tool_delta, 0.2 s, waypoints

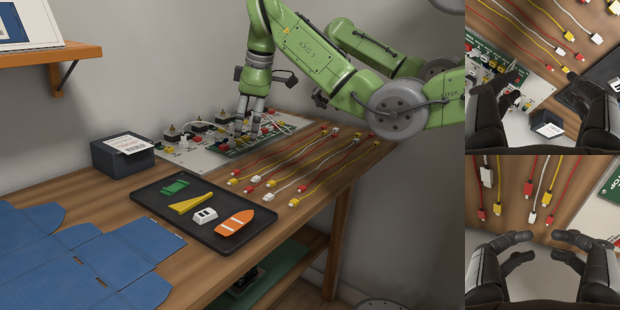R 340 334 1155, 10 96 25, -94 2 33, 25, tips 18 -20 131, 18 20 131, -18 20 131, -18 -20 131. L 42 273 799, -11 97 22, -15 20 -97, 77, tips 19 46 146, 18 -47 147, -18 -47 146, -18 47 147. Base. Camera 416, 1 41 91, 100 -1 0

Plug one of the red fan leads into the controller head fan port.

R490503521507497526501t500500500i500500500m500500500r500499500 L518505512500503527501t500499500i500500500m500500500r500500500 B500500500
